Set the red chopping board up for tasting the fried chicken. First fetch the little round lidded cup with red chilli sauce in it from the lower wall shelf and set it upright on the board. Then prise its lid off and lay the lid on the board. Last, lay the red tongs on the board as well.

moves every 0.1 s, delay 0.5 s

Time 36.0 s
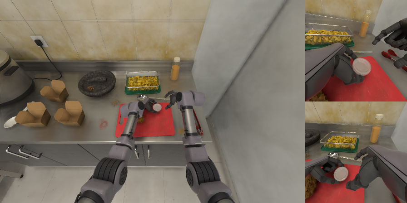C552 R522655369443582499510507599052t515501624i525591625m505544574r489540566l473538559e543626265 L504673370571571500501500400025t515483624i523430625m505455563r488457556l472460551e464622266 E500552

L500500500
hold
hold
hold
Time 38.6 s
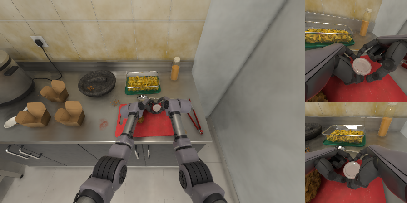C552 R509670369443582499510507599042t515507624i524583625m505543575r489540566l473538560e536625264 L504674370571571501501500400026t515484624i523430626m505455563r488457556l472460551e464621266 E500552

Rt500498500 Lt501486498i499513497
Rt500502500i500497500 Lt501484497i499514496
Rt500509500i499491499m500500498r500500498l500500498 Lt501482497i499516496
Rt501516499i499485498m500500497r500500497 Lt501481496
Rt501517498i499482497m500500497r500500497l500500497
Rt501517498i498481497m500500497r500500497
Rt501517498i498481496m500500497r500500497l500500498
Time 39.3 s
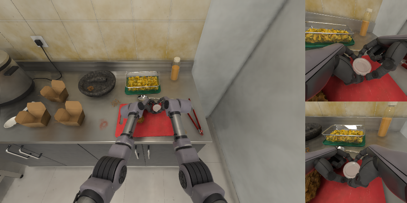C552 R509670369443582500510507599038t515509624i523579626m505543575r489540566l473538560e536625263 L504674370571571501501500400026t515484624i522430626m505455563r488457556l472460551e464621266 E500552

Rt502517498m500500497r500500497l500500498
Rm500500497r500500497l500500498
hold
R499500500498499500500m500500497r500501497l500501498
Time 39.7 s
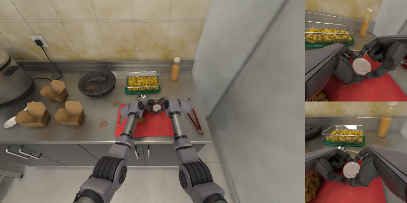C552 R509670369443582500510507599034t515512624i523578626m505544571r489540563l473538557e536626263 L503674370571571501501500400025t515483624i523430626m505455563r488457556l472460551e464621266 E500552

R499499500496499500500
R499498500495500500500m500500497r500501498l500501498 Lt501483497i498517495
R499498500495500500500
R500497500495500500500t503517498m500501498r500501499l500501498
R500496501496499500500
